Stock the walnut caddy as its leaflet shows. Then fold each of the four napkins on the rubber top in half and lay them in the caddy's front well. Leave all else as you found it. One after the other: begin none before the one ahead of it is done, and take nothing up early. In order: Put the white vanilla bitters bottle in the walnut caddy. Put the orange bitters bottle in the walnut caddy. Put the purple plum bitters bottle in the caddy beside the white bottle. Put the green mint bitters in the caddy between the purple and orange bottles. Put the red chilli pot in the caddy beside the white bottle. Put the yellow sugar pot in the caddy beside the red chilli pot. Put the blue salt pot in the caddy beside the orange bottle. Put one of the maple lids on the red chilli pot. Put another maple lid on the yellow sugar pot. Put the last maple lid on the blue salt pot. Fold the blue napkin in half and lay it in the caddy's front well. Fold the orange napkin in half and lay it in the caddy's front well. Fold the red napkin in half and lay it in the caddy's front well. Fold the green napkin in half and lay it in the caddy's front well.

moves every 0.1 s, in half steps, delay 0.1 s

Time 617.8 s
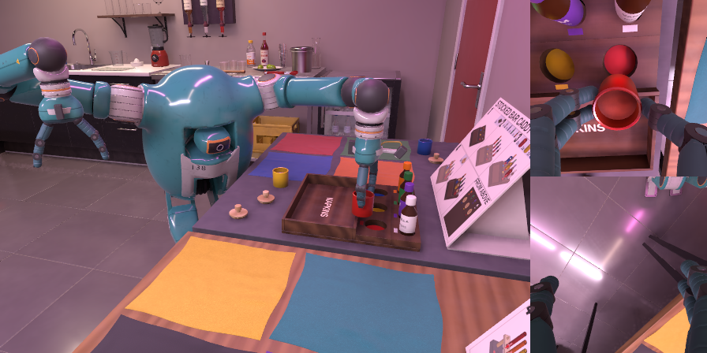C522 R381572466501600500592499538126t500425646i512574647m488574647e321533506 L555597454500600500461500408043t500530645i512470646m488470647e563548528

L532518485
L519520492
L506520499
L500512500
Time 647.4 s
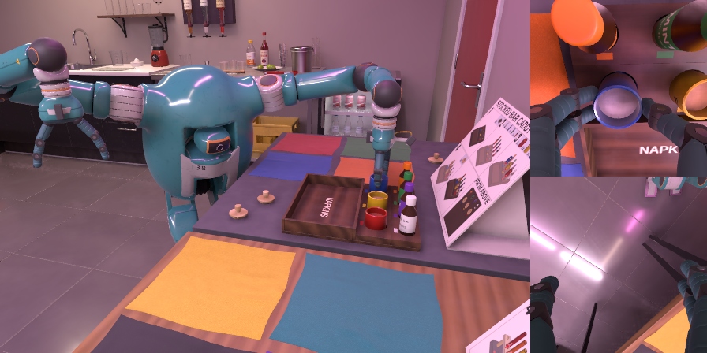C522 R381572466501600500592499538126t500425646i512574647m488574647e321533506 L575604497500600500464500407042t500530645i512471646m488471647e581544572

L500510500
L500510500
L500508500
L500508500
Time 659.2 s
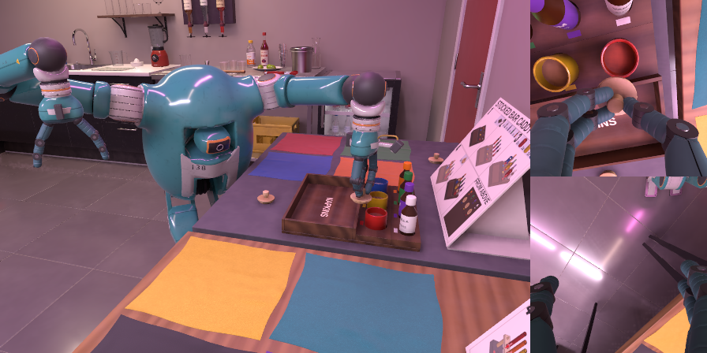C522 R381572466501600500592499538126t500425646i512574647m488574647e321532506 L553593457500600500445500416007t500512645i512486646m488489646e565547530

L535506474500502500500
L531508477
L518514486
L509516495
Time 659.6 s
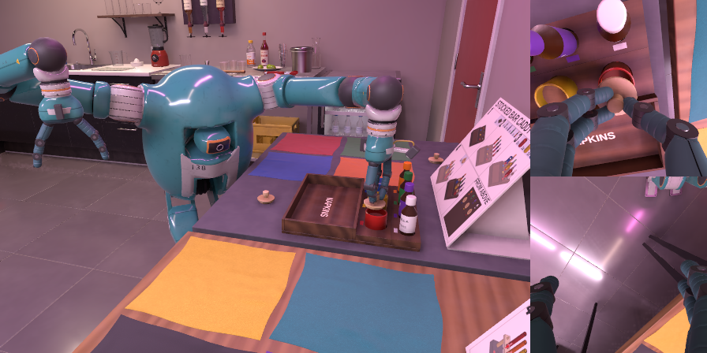C522 R381572466501600500593499538126t500425646i512574647m488574647e321532506 L559595452500600500445500417007t500512645i512486646m488489646e561548526

L502512498
hold
hold
hold
L500502502
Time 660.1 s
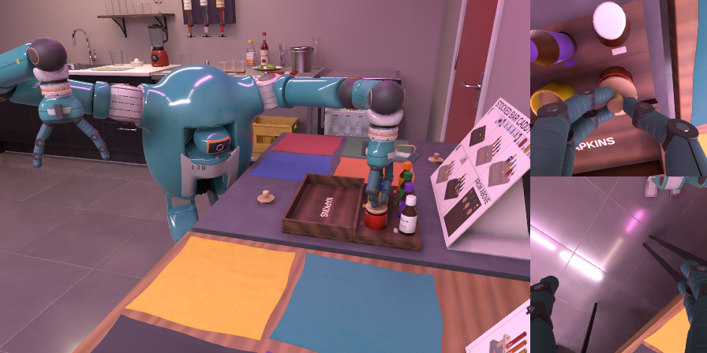C522 R381572466501600500592499538126t500425646i512574647m488574647e321532506 L560597451500600500445500417007t500512645i512486646m488489646e561549525

L500506502
L500508502
L502510500
L502510500
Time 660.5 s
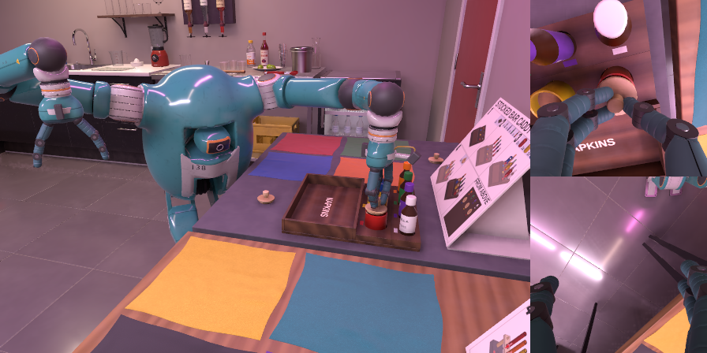C522 R381572466501600500592499538126t500425646i512574647m488574647e321532506 L560598451500600500445500417007t500512645i512486646m488489646e561549526

L500510500
L500510500
L500512500
L500512500
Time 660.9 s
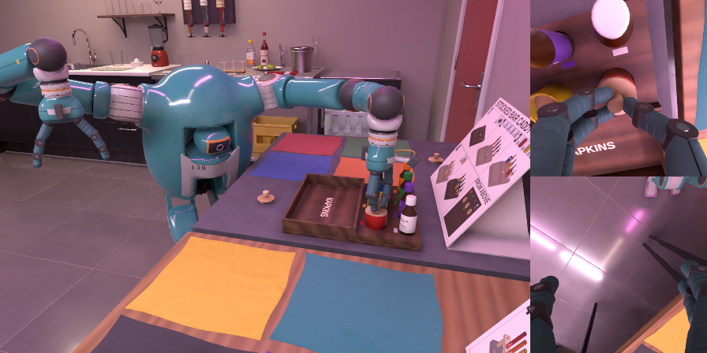C522 R381572466501600500592499538126t500425646i512574647m488574647e321532506 L560600451500600500445500417007t500512645i512486646m488489646e561550526

L500498500
hold
hold
hold
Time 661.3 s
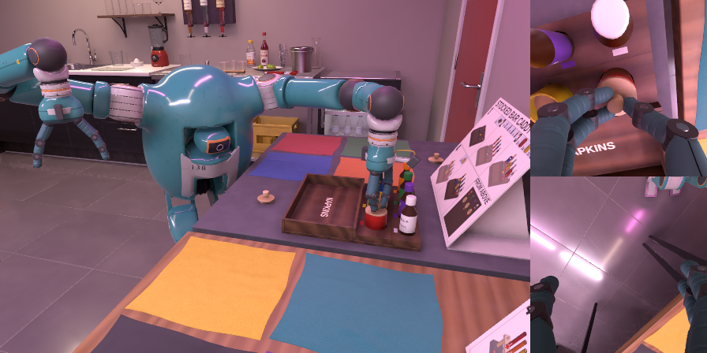C522 R381572466501600500592499538126t500425646i512574647m488574647e321532506 L560600451500600500445500417007t500512645i512486646m488489646e561550526

L500500500
hold
Lt500496498i500505498m500503499
Lt500499500i500501500m500501500
Lt500502500i500498500m500498500
Lt500503500i500497500m500497500
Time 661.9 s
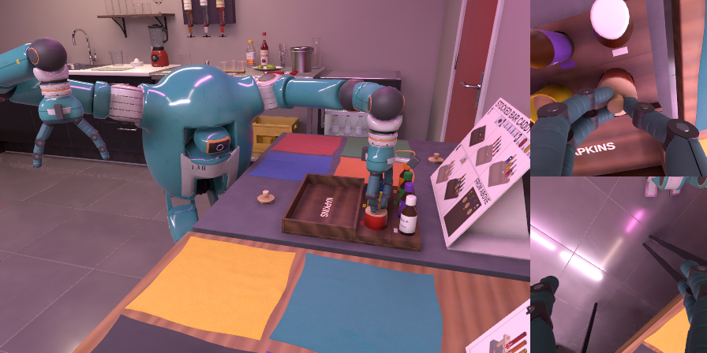C522 R381572466501600500592499538126t500425646i512574647m488574647e321532506 L560600451500600500445500417008t500513645i512486646m488489646e561550526

Lt500504500i500496500m500496500
Lt500509500i500492500m500491500
Lt500512500i500489500m500488500
Li500492500
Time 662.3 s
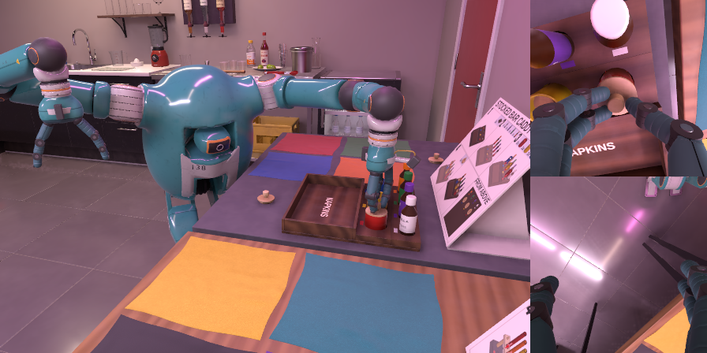C522 R381572466501600500592499538126t500425646i512574647m488574647e321532506 L560600451500600500445500417017t500517646i512482647m488485647e561550526

Li500496500
Lm500497500
hold
hold
hold
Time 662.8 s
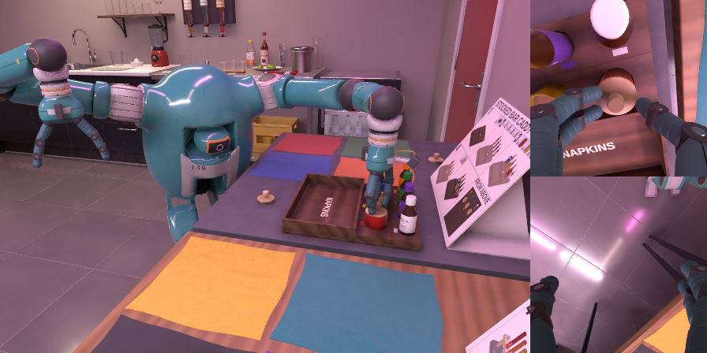C522 R381572466501600500592499538126t500425646i512574647m488574647e321532506 L560600451500600500445500417036t500527646i512474647m488475647e561550526

hold
L500484500t500503500i500497500m500497500
L498468502
L487458509m500497500
L474458519
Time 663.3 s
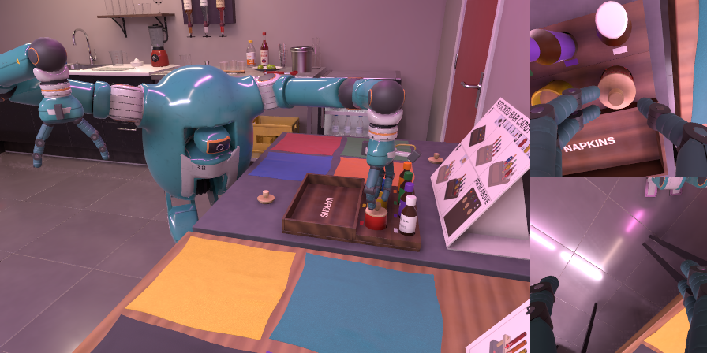C522 R381572466501600500592499538126t500425646i512574647m488574647e321532506 L560596452500600500445500417040t500529646i512472647m488472647e561549526

L452474533
L434496547
L426508554
L424508554
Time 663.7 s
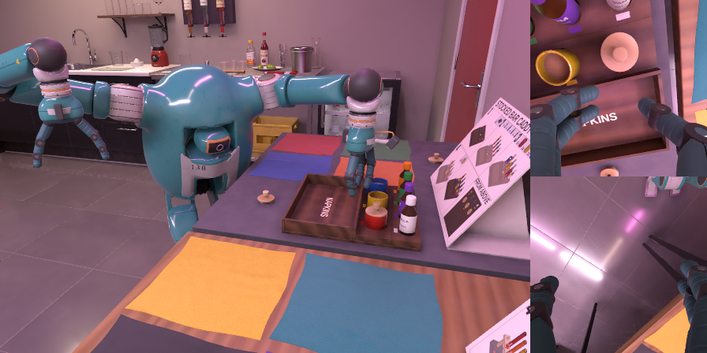C522 R381572466501600500592499538126t500425646i512574647m488574647e321532506 L549592460501600500445500417042t500530646i512471647m488471647e565547531

L424508554
L422508554
L424508554
L424508554
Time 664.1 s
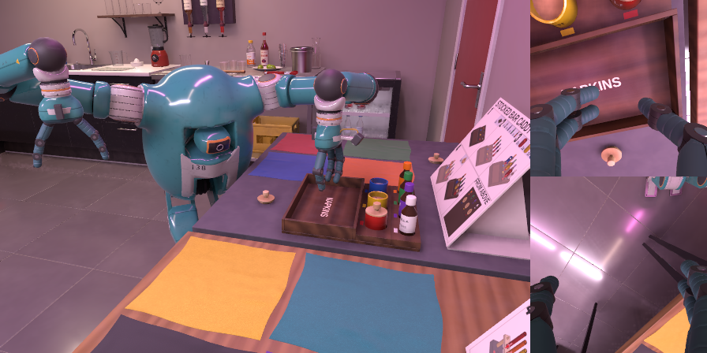C522 R381572466501600500593499538126t500425646i512574647m488574647e321532506 L532593472501600500445500417042t500530646i512471647m488471647e569548536

L422508554502498502500
L424508552
L424508552
L424508552e490494485
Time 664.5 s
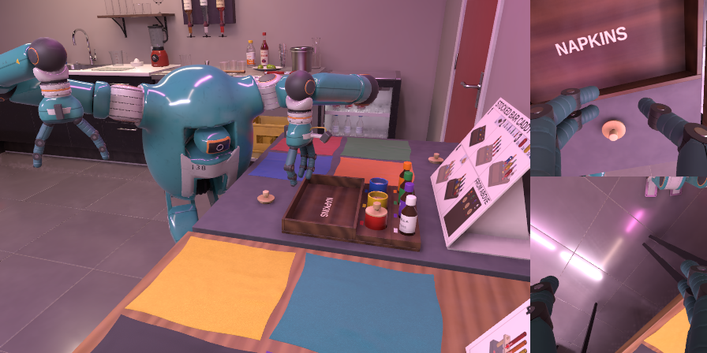C522 R381572466501600500593499538126t500425646i512574647m488574647e321532506 L516595484500600500446500416042t500530646i512471647m488471647e569548536

L422508554500500500500
L426510552
L437520543
L454530533
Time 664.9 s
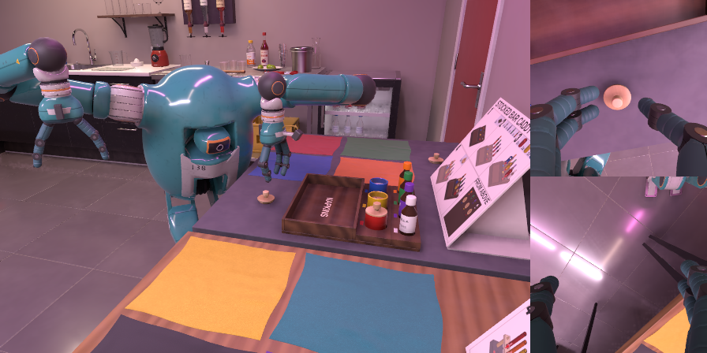C522 R381572466501600500593499538126t500425646i512574647m488574647e321533506 L500597496501600500446500416042t500530646i512471647m488471647e566548532

L474536517
L491534505
L500522500
hold
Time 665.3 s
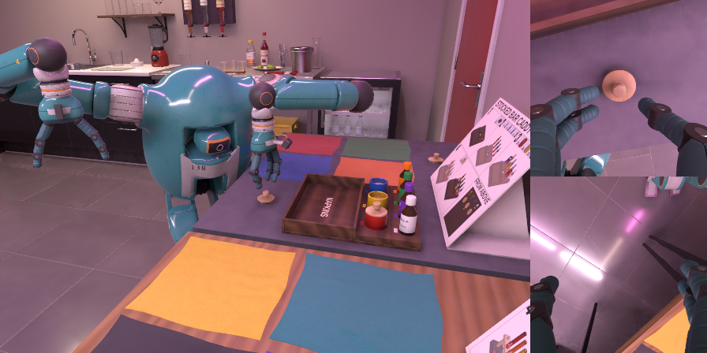C522 R381572466501600500592499538126t500425646i512574647m488574647e321533506 L495604499500600500446500416042t500530646i512471647m488471647e564552529

hold
L500500500
Lt500496500i500504500m500504500
L500506500t500497499i500503499m500502499
L500510498t500497500i500503500m500503500
L500516498t500497500i500502500m500502500
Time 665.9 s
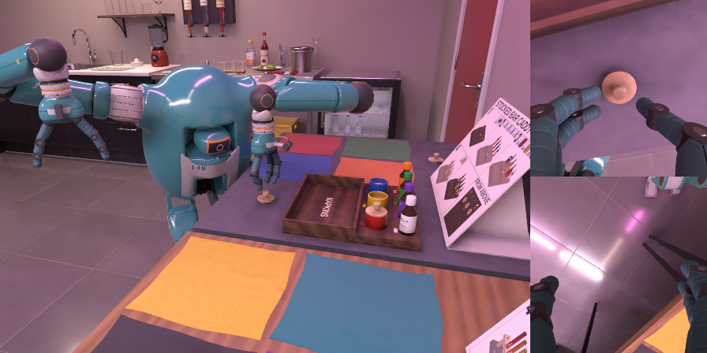C522 R381572466501600500592499538126t500425646i512574647m488574647e321533506 L495605499500600500446500416037t500527645i512474646m488473646e564552529

L500522498t500494498i500504499m500504499
L500524500t500499500i500501500m500501500
L500522500t500501500
L500518500t500503501
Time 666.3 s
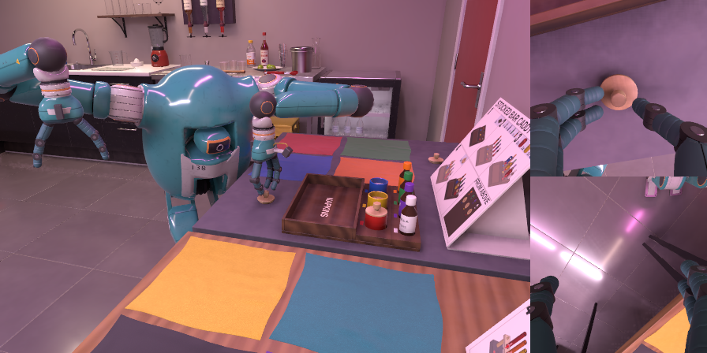C522 R381572466501600500592499538126t500425646i512574647m488574647e321533506 L495610499500600500445500416031t500524645i512476646m488476646e564555529

L500514500
hold
hold
hold
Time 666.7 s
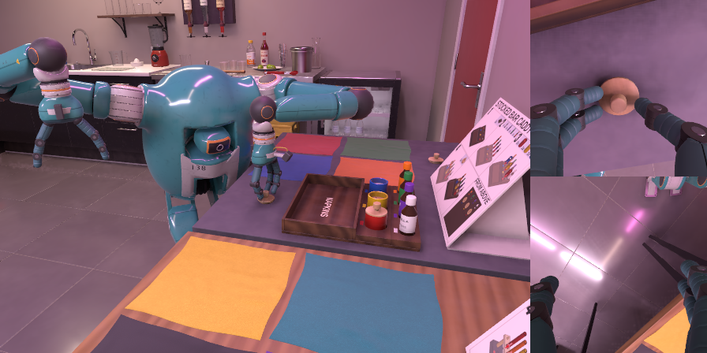C522 R381572466501600500593499538126t500425646i512574647m488574647e321533506 L495612499500600500445500416034t500526645i512476646m488475646e564557529

Lt500496500i500504500m500504500
hold
Lt500496500i500505500m500504500
Lt500496500i500505500m500504500
Lt500496500i500504500m500504500
Lt500496500i500505500m500504500
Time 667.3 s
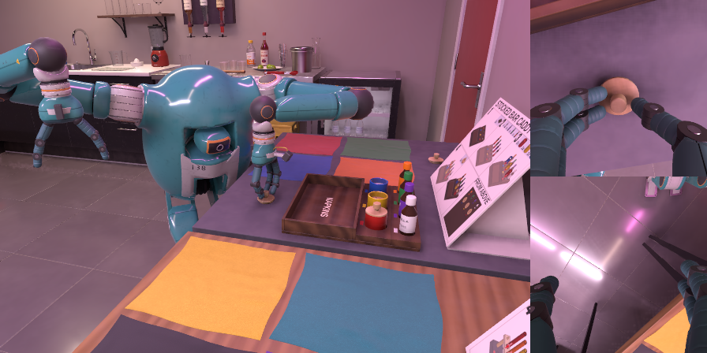C522 R381572466501600500593499538126t500425646i512574647m488574647e321533506 L495612499500600500445500416025t500521645i512480646m488479646e564557529

Lt500496500i500505500m500504500
Lt500496500m500504500
Lt500496500i500505500m500504500
Lt500496500i500505500m500504500
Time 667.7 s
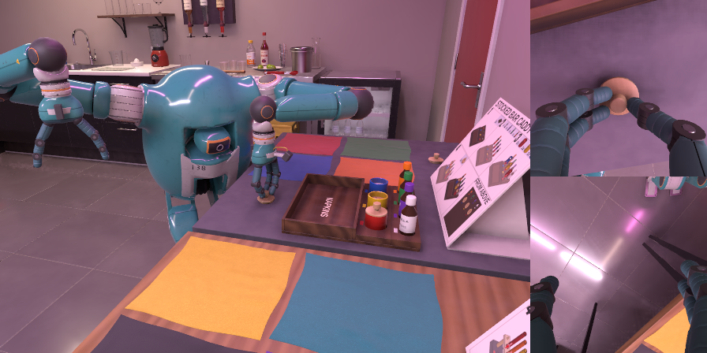C522 R381572466501600500592499538126t500425646i512574647m488574647e321533506 L495612499500600500445500416015t500517645i512486646m488484646e564557529

Lt500498500i500505500m500504500
Lt500501500i500499500m500504500
Lm500505500
Lt500496498i500504498m500501499
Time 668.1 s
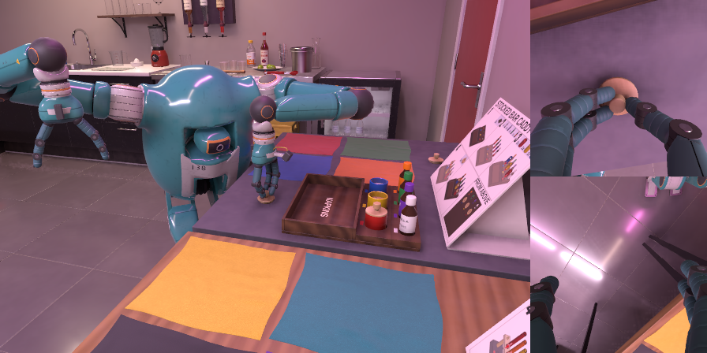C522 R381572466501600500592499538126t500425646i512574647m488574647e321533506 L495612499500600500445500416011t500515646i512488647m488487647e564557529

Lt500491497i500507498m500503498
Lt500493498i500505499m500500499
Li500505498m500502499
Lt500494498i500506498m500503499
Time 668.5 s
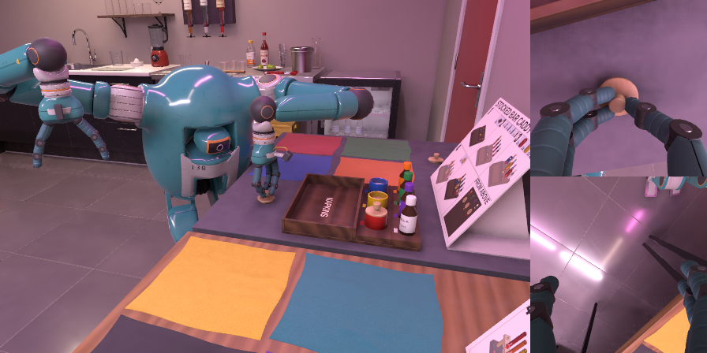C522 R381572466501600500592499538126t500425646i512574647m488574647e321533506 L495612499500600500445500416009t500514645i512488647m488489646e564557529

Li500507498
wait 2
L500488500
L500472500
L500452500
